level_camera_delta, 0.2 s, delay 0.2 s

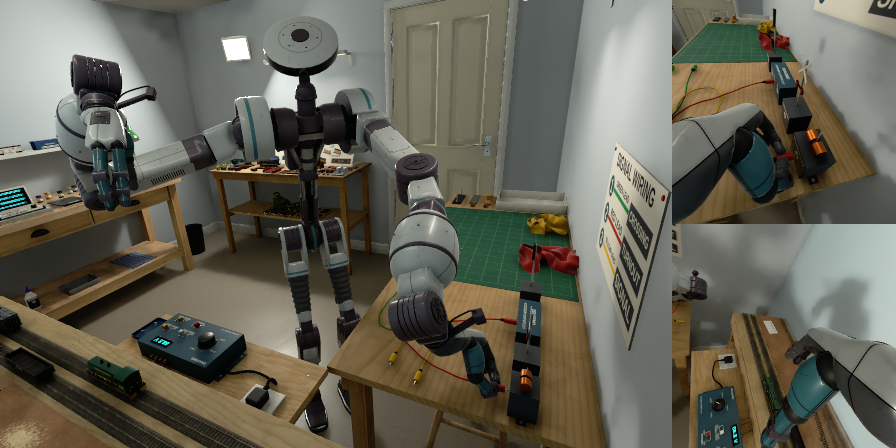R -446 162 716, 0 100 0, 32 0 -95, 119, tips 21 -14 152, 30 130 154, 6 130 155. L 276 588 559, 41 83 -39, -44 -20 -88, 0, tips 25 -45 133, 27 -71 135, 9 -56 79. Base. Camera 616, -3 35 94, 100 8 0

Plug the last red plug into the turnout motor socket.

R501500500 L512500494500501500500t503481490i504519489m500500500 B500500500
